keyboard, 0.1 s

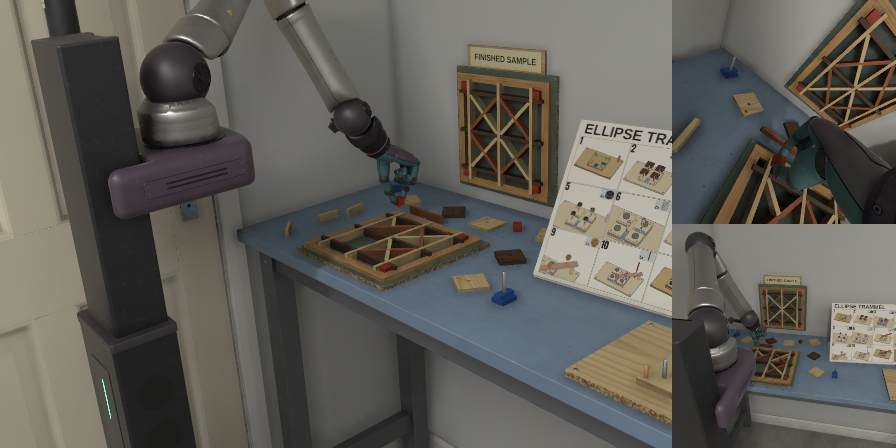R 91 557 1646, 3 100 1, 81 -3 59, 5, tips 15 34 124, 15 61 125, 7 45 63, -10 43 56, -22 41 51. Base. Camera 1508, -3 35 94, 100 8 0

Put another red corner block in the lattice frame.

> f3 x5
